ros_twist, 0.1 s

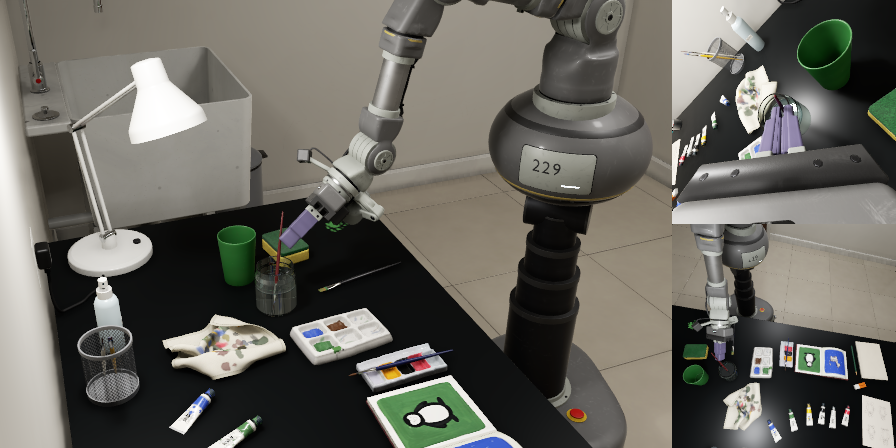R 521 -416 119, 62 -49 -61, -78 -47 -42, 4. Camera 1628 162 831, -80 -35 -48, -40 92 0

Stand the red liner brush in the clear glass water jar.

twist: {linear: {x: 0.000, y: 0.000, z: 0.000}, angular: {x: 0.00, y: 0.00, z: 0.00}}
gripper: {position: 0.034}
